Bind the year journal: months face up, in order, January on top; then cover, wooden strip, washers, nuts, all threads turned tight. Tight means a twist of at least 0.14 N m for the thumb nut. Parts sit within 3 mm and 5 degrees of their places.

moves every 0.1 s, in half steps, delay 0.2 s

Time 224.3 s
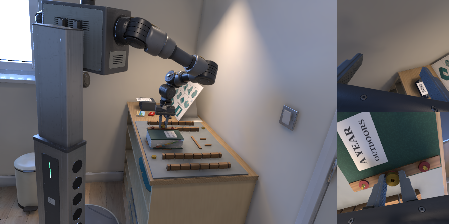C519 R507644587500600500401500486024e550551552 L390557707520549585598498478110e374596622

R500500500500570500500
hold
hold
hold
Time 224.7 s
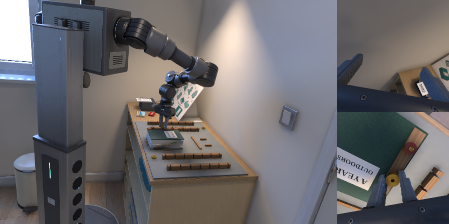C519 R507644587500600500418500557024e550553551 L390557707520549585598498478110e374596622

R500500500500492500510
R500500500500478500509
R500500500500442500500
R500500500500404500500e501488510
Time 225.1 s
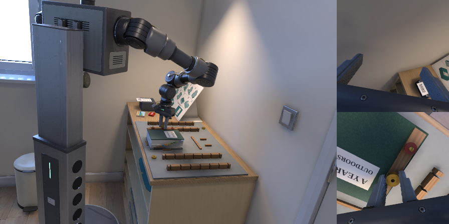C519 R507644587500600500415500553029e550553550 L390557707520549585598498478110e374596622

R500500500500386500500
R498498501500384500500
R499498498500382500500
R500500500500382500500e501486510
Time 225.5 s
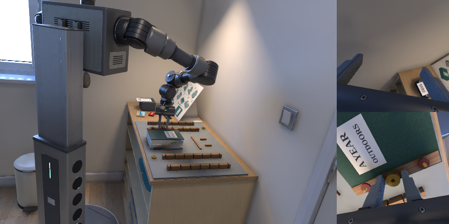C519 R507645587500600500401500487033e550551552 L390557707520549585598498478110e374596622

R500500500500384500500
R500500500500384500500
R499500498500384500500
R500500500500384500500e502486512
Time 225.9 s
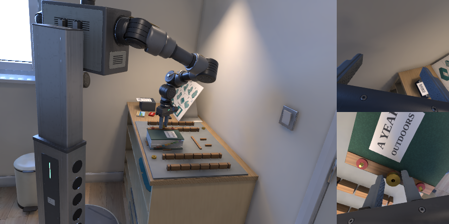C519 R507644587500600500447500415033e550549554 L390557707520549585598498478110e374596622

R500500500500384500500
R500500500500382500500
R500498500500382500500
R500498500500384500500e501486510
